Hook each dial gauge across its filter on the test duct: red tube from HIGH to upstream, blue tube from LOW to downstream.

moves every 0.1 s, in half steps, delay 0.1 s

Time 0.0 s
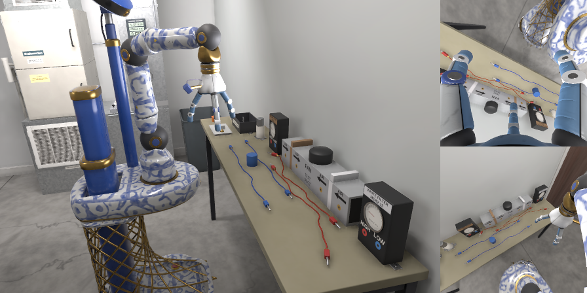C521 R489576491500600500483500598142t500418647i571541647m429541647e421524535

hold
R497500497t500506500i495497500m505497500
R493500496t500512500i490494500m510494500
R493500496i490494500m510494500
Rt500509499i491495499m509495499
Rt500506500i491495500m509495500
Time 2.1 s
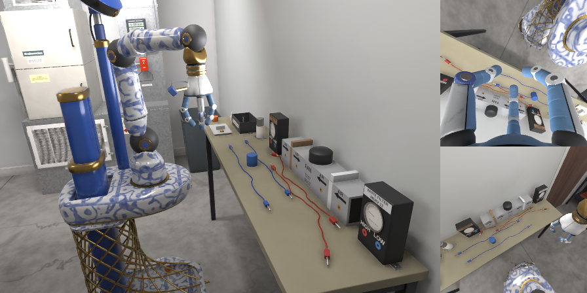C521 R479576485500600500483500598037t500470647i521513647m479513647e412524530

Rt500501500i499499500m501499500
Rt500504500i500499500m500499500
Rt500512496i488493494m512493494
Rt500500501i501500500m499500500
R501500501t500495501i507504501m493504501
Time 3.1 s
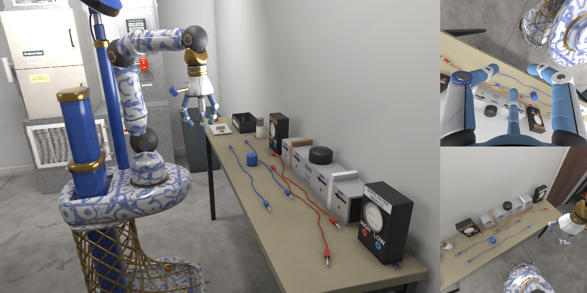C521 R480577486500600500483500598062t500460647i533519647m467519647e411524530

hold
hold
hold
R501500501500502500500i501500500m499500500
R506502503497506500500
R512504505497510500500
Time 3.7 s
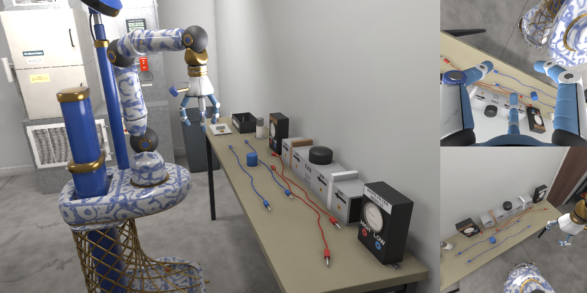C521 R480577486500600500483500599079t500452647i541524647m459524647e412524530

R516504506497516500500
R522506509494522500500
R526510513493526499500
R529512515491532498500
R535512518493536496500
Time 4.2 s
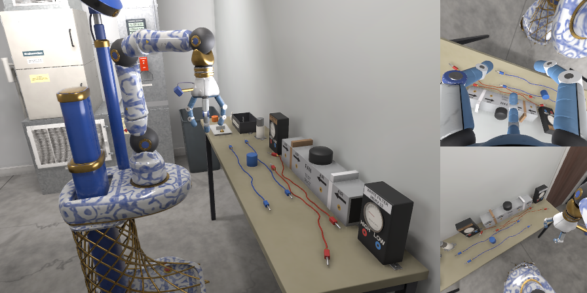C521 R485579488500600496500504600080t500452647i541524647m459524647e414524531

R539514522491540495500
R544518526490544493500
R546520530490548491500
R549522533489550488500
R550524537491552486500
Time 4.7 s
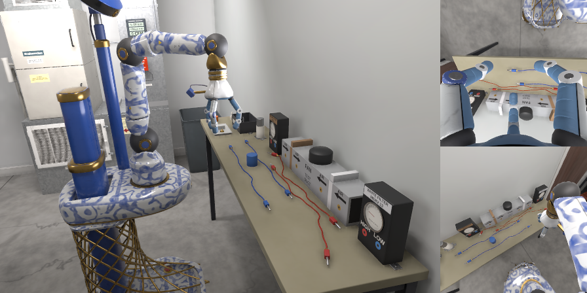C521 R496583494501599486540512591080t500452647i541524647m459524647e419523533

R552528544492556485500
R551530548493558481500
R551532551493558478500
R550534555496560478500
R550536561499560475500
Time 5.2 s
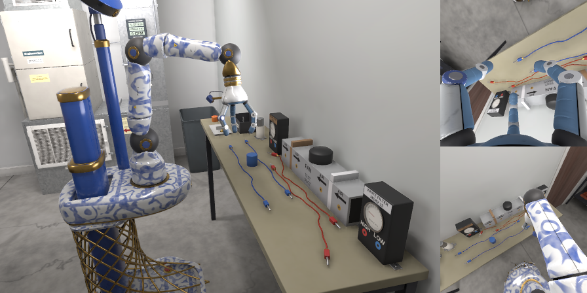C521 R510591506507597477582508557080t500452647i541524647m458524647e426524537

R549538565501560472500
R543540568504560471500
R539542570507558471500
R537542573508558470500
R532544575513558471500e522506514
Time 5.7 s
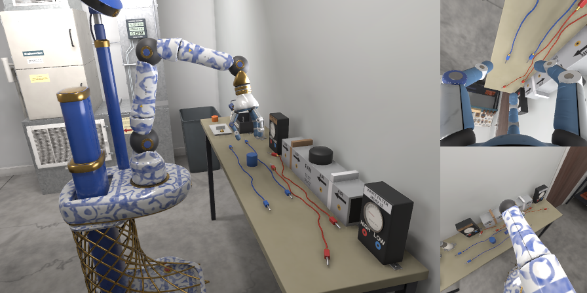C521 R523602524515595472599486504080t500452647i541524647m458524647e434525542

R527544578514556472500e522506512
R523542577517554472500
R517544577518550474500
R513544576521548476500
R508540575522548479500e518506513
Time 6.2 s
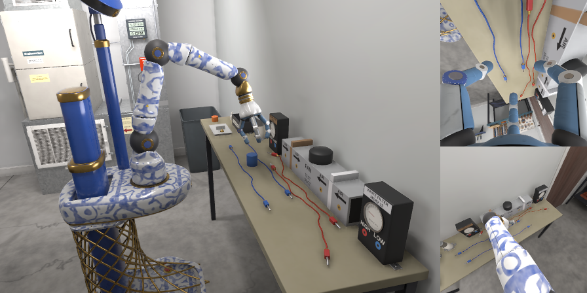C521 R530614546524593474581465452080t500452647i542524647m458524647e440527547

R504538571522546482500e517506508
R499538567522542485500e515506511
R496536564522538485500e512506514
R496532558522534487500e511506512
R494528551519530490500e510506509
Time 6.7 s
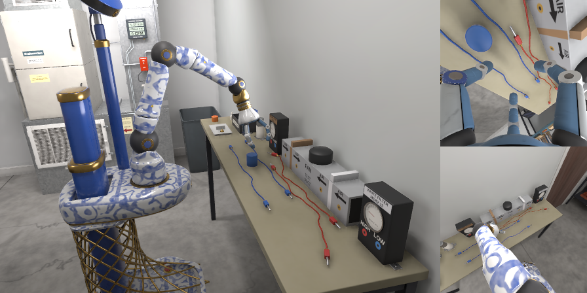C521 R531625565530593480547468418080t500452647i542524647m458524647e445529551

R491524546518528492500e509504508
R491522540517524493500e506504508
R492518533512520495500e506504508
R494514527510516498500e506504505
R495510520508512500500e504502504
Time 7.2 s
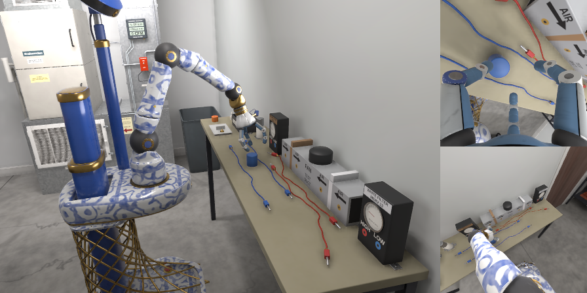C521 R529632577532594487522479405080t500452647i542524647m458524647e447530554

R498506511506506500500e501500501
R499502504501502499500
hold
hold
hold
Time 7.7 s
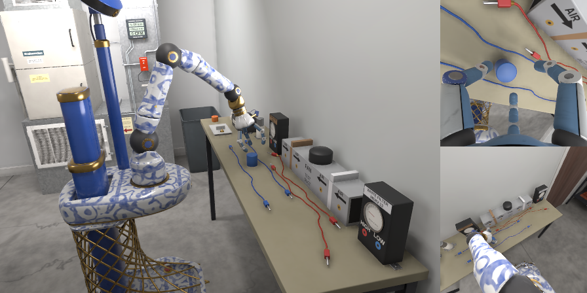C521 R528634580532594488516482403080t500452647i542524647m458524647e448530555

R497514500
R496530499
R496542499503500500500
R496548499
R497548497500500500500
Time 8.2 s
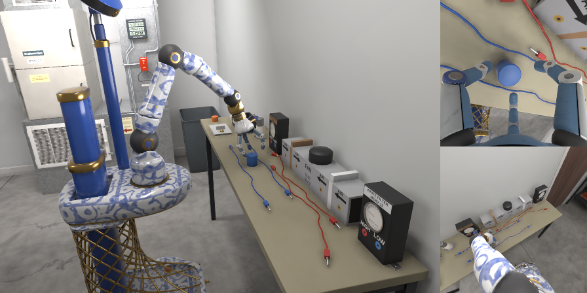C521 R528641580532594489516483403080t500452647i542524647m458524647e450531556

R500542500
R500534500
R499526499
R500514500
hold
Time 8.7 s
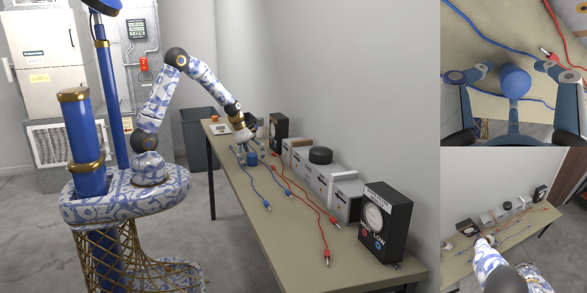C521 R527651580532594489516483403080t500452647i542524647m458524647e455535560

hold
Rt500503500i497499500m503499500
Rt500508500i493496500m507496500
Rt500512500i489494500m511494500
Rt500512500i490494500m510494500
Rt500512500i489494500m511494500
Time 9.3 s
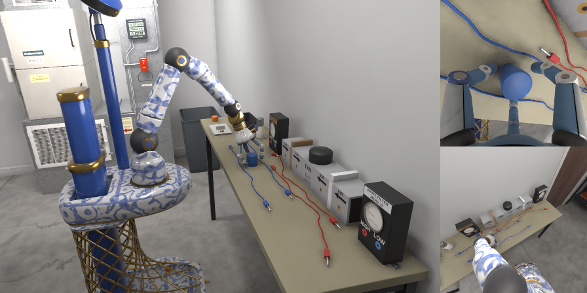C521 R527651580532594489516483403063t500461647i534520647m466520647e455535560

Rt500503499i496498499m504498499
Rt500507498i491495497m509495497
Rt500510496i488493495m513492495
Rt500511497i487493496m514492495
Ri489494497
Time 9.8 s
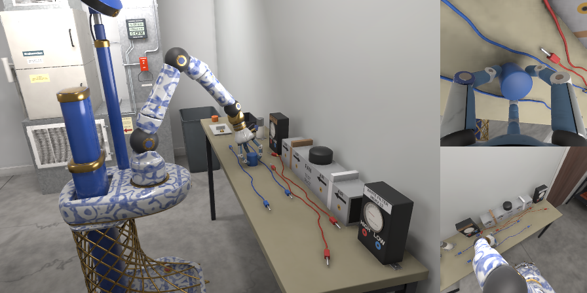C521 R527651580532594489516483403047t500469646i526515645m472516646e455535560

hold
Rm513492496
hold
R499498499
R499488499
R500476500
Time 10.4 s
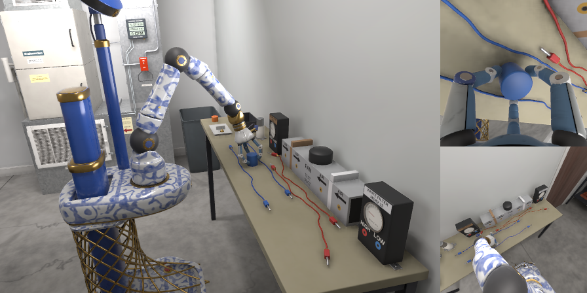C521 R527651580532594489516483403047t500469646i526515646m472516646e455535560

R500462500
R501450499
R510434495
R522422490
R544422483
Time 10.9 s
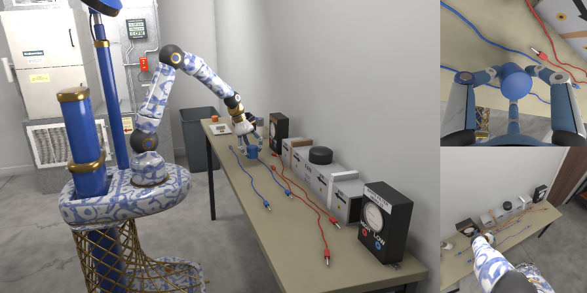C521 R529636579533594489516483403047t500469646i526515646m472516646e448531555

R564430477
R579444477
R588456485i490493496m512491495
R595472499
R598486510
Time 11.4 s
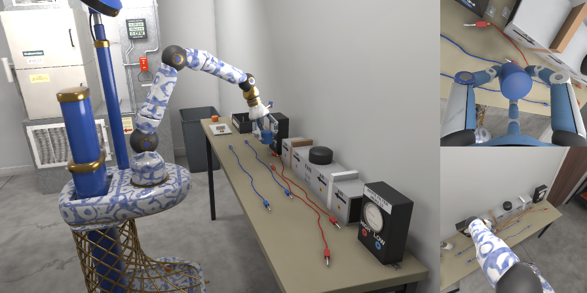C521 R546621575532594489517484403047t500469646i526515646m472516646e455533553

R596496516e577556513
R592500518e574560513
R576502514e562556515
R557504514
R536512508
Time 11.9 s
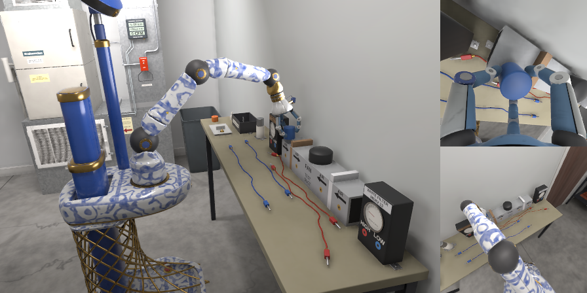C521 R571620578531594489517484403047t500468646i526515645m472515646e475548558

R520520505
R507520501
R501514501t500508498i493495498m509494497
R499508501t500503499i498498499m503498499
Rt500499500i501500500m499500500
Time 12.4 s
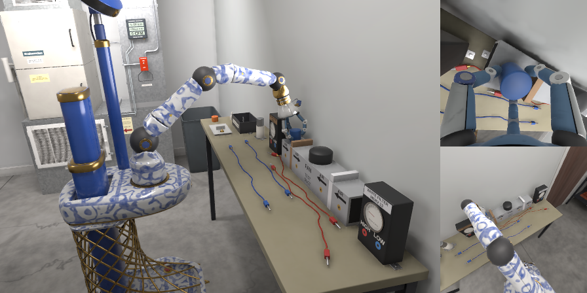C521 R576624580532594490516484403047t500468646i526515645m472515646e480554559

Rt500498500i501500500m499500500
Rt500498500i501501500m498500500
Rt500497500i501501500m498501500
Rt500494500i505503500m494503500
Rt500491500i508505500m492505500
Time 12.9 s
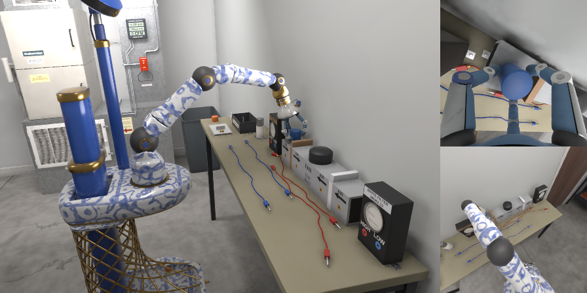C521 R576624580532594490516484403052t500466646i529516646m470516646e480554559

hold
hold
Ri503502500
hold
hold
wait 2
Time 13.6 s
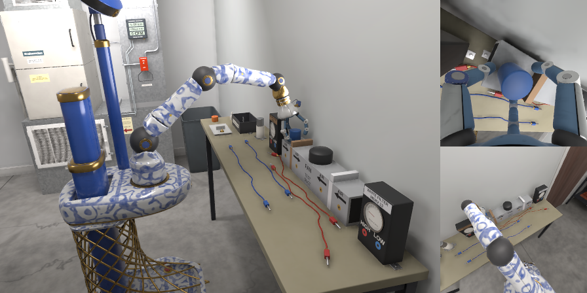C521 R576624580532594490516484403071t500457646i538521646m462521646e480554559

hold
R499480499
R493458496
R474444493
R453442490499502499500
R423458484497508492500
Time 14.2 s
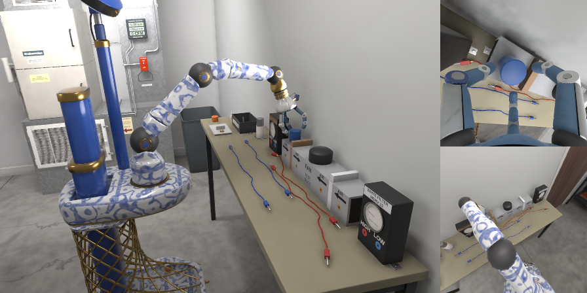C521 R572615579533594490516483403071t500457646i538522646m462521646e477550558

R401482476493512483500t500502500i498499500m502499500
R397502456490516478500t500508500i493496500m507496500
R407516436487522475500t500511500i490494500m510495500
R429526417486522474500t500511500i490494500m510495500
R447528404484522475500t500511500i490495500m510495500
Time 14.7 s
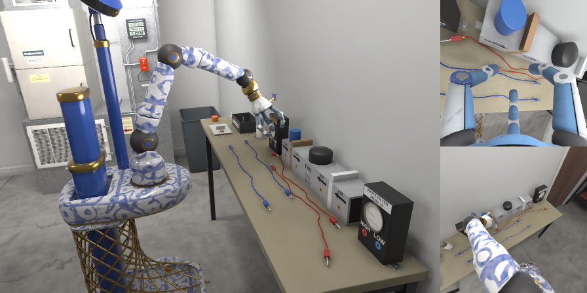C521 R547614564550583474495473404052t500467646i529517646m471517646e446529554

R463530397483522477500t500511500i490495500m510494500
R473528401483522477500t500501500i498499500m502499500
R482520430486516482500t500505499i493496498m507496498
R492510461492508490500t500503500i498498500m503499500
R497508473494506495500t500502500i498499500m502499500
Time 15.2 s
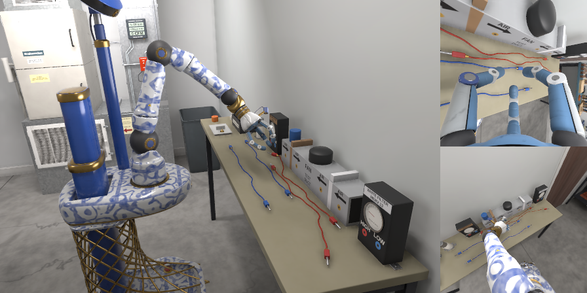C521 R540620543558570458476465409034t500475646i521513645m479512646e440527552

R496512475494506497500t500505498i494497498m506496498
R493514475494504497500t500499500i501501500m499500500e496506537
R495504479496504496500t500503499i496498499m504497499e486508555
R498494493t500497501i503501501m498501501e488504535
R500496497t500502499i497498499m504498499
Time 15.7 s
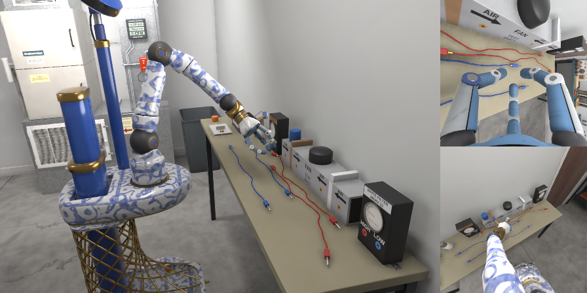C521 R539622537559566453471463412026t500479645i518511645m482510645e440529559

Rt500499501i502501501m498501501
Rt500501500i498499500m502499500
Rt500505499i494496498m506497498 B500497500
Rt500510496i488493494m512493494 B500488500
Rt500499501i501501501m499501501 B501475500
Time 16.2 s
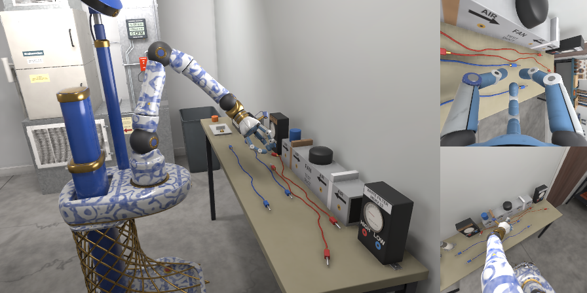C521 R539621536558566453471462412020t500481645i515509644m486508645e439529560

Ri506504503m493504503 B501463500
B501455500
B501451500
Ri502501501 B502452500
B502457500
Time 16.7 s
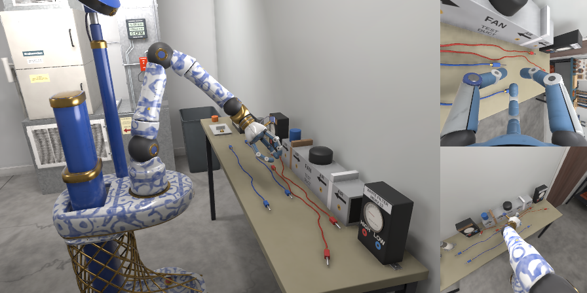C521 R544621514558566453471462412027t500478646i519511646m481511646e443529540

B501467500
B500479500
hold
hold
hold
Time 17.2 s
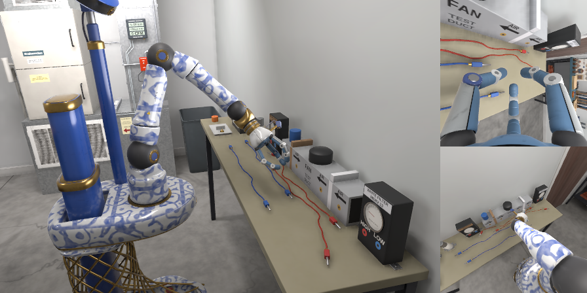C521 R546621501558566453471463412028t500478647i519511647m481511646e446529525

hold
hold
hold
R506504481499506499500
R512510457499514499500
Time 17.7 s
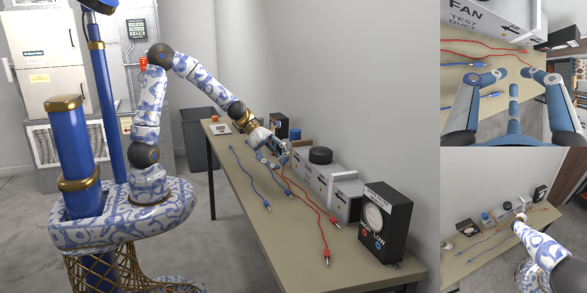C521 R546622501558566452471462412028t500478647i519511647m481511646e446529525

R521516435497524497500e540524536
R525520418496534496500e558538552
R530526403496540496500e574556561
R532526392494544495500e587572559
R535526389493546496500e596584543
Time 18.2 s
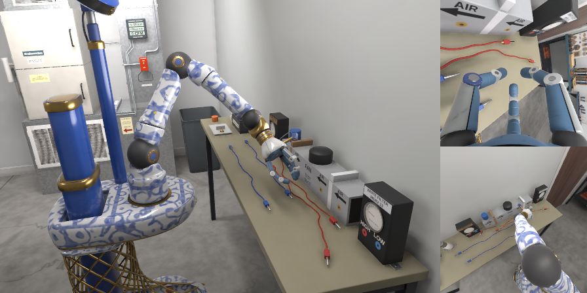C521 R552627479543563435446461426028t500478647i519511647m481511646e459537536

R535526389493546496500e602592524
R536530388493544496500e603594496
R537534390493544496500
R538540397491542498500
R537546407493538499500
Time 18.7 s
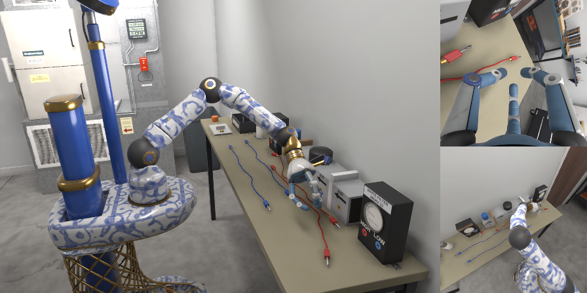C521 R561636448513557419419459458028t500478647i519511647m481511647e487561537

R530544428496528499500
R523538448496518499500
R518528465
R513520477
R506510487
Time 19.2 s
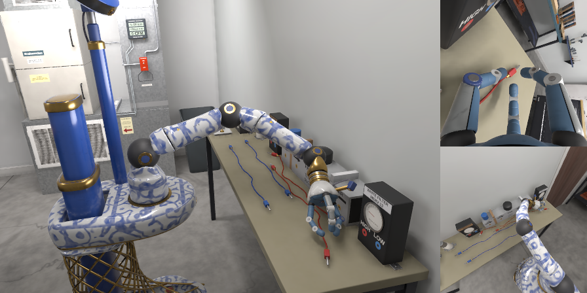C521 R568646433496554416412458477028t500478647i519511647m481511647e503582522

hold
hold
hold
hold
R491506486500504500500
R482512473500508500500
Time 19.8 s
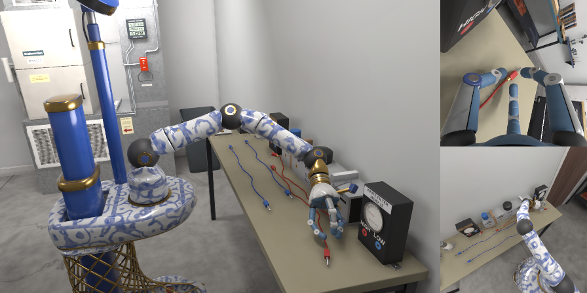C521 R568647431497554416412458476028t500478647i519511647m481511647e504583521

R480516469500508500500
R483518474500506500500
R488520481500504500500
R494522489
R497518495
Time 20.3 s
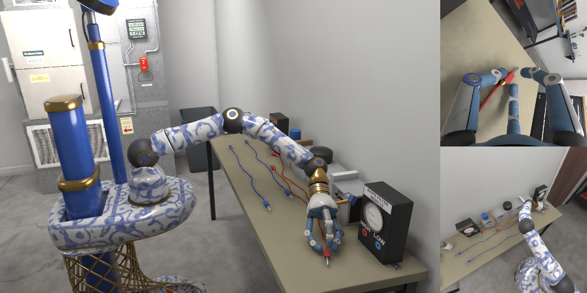C521 R564652424492554416411458482028t500478647i519511647m481511647e505586518

R498514496
R499508499
hold
Rt500498501
Rt500501501i497498500m501498500
R499504499501502501500t500503501i496497500m503497500
Rt500504501i495497500
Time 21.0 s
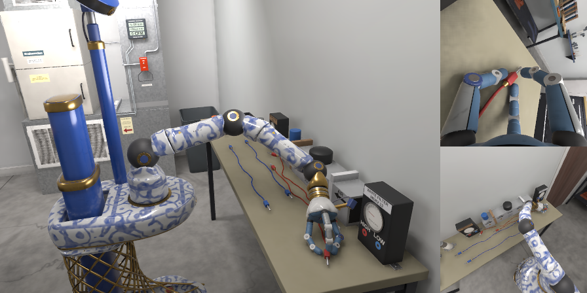C521 R563655424492554416411458482027t500480646i519511647m482512646e506588517

Rt500504501i495497500m503497501
Rt500503501i496498500m503497501
Rt500501500i499499500m500499500
Rt500506496i492496495m508494495
Rt500511493i486492491m514490490
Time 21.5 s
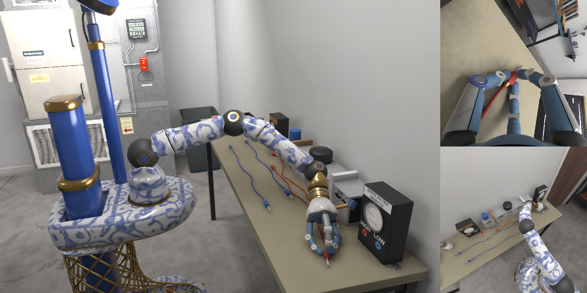C521 R563655424491554417411458482015t500485647i513507647m486510647e506588517

Rt500510495i488493493m512491492
Rt500507497i495497498m508492495
Rt500509496i495497497m511490493
Rt500510495i494497496m512489492
Rm512488492
